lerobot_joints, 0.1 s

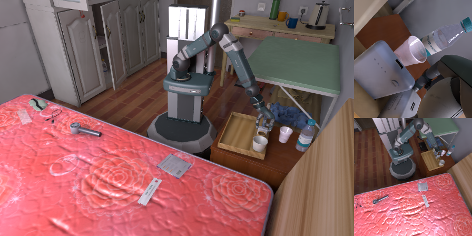R joints -67 41 103 -1 -20, 293 555 82, 21 -5 -98, 12 99 -3, 32, tips 14 12 125, 15 75 126, 6 44 67. Torso joints 310. Base. Camera 1474 367 906, -79 -22 -57, -27 96 1
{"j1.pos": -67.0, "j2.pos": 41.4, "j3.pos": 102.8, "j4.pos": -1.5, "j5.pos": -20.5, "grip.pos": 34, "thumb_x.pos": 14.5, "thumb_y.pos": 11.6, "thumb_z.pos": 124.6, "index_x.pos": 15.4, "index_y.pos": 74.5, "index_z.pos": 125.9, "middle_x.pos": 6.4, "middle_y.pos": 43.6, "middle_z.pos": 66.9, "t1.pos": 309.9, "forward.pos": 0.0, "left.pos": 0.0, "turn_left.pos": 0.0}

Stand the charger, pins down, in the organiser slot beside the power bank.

{"j1.pos": -67.0, "j2.pos": 42.0, "j3.pos": 103.2, "j4.pos": -3.0, "j5.pos": -20.4, "grip.pos": 19, "thumb_x.pos": 15.5, "thumb_y.pos": 22.0, "thumb_z.pos": 123.6, "index_x.pos": 16.4, "index_y.pos": 62.6, "index_z.pos": 122.9, "middle_x.pos": 6.4, "middle_y.pos": 44.6, "middle_z.pos": 65.4, "t1.pos": 309.9, "forward.pos": 0.0, "left.pos": 0.0, "turn_left.pos": 0.0}
